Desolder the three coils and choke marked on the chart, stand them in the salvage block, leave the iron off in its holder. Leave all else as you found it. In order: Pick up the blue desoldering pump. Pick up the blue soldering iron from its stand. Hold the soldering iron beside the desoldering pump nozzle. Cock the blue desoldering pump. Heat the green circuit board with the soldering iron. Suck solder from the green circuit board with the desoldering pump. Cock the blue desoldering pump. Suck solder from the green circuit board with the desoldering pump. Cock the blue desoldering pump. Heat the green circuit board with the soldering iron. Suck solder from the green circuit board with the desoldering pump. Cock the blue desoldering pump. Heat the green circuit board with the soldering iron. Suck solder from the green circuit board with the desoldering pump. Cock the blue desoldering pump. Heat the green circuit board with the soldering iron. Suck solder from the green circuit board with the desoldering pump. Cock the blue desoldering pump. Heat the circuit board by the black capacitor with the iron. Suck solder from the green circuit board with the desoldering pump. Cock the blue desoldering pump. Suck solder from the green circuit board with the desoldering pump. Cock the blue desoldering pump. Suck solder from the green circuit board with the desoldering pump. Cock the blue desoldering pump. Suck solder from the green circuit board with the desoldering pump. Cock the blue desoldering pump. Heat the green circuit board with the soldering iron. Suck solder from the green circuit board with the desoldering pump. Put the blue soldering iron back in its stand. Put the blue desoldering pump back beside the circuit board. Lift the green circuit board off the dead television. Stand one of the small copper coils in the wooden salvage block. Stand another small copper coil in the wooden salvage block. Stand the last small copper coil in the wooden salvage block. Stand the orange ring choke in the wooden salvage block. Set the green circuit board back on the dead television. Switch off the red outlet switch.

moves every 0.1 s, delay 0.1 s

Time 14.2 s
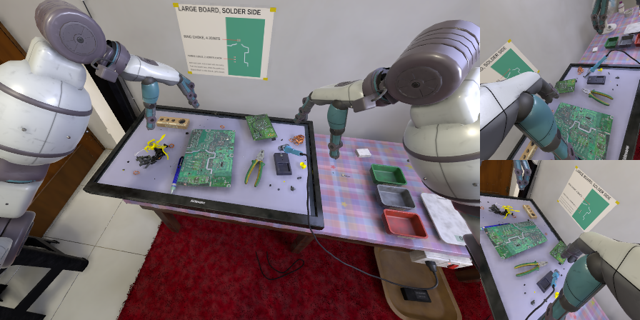C552 R548588342500600500461500592119t521486652i530630654m506630654e633605269 L450588361501600500429500430119t522514652i530370654m506370654e369601279 E500552

B520520505
B517518505
B515516504
B513514504
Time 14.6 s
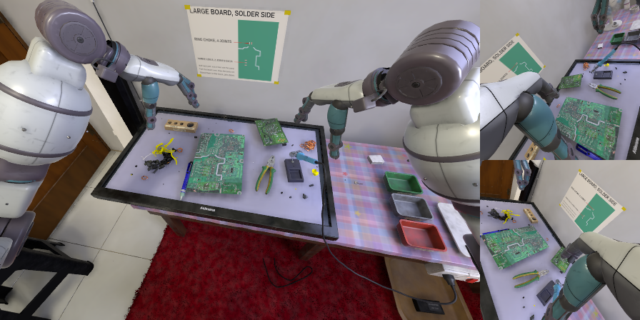C552 R548588342500600500461500592119t521486652i530630654m506630654e632605269 L450588361501600500429500430119t522514652i530370654m506370654e368601280 E500552

B512512504
B510510503
B507508502
B505505501
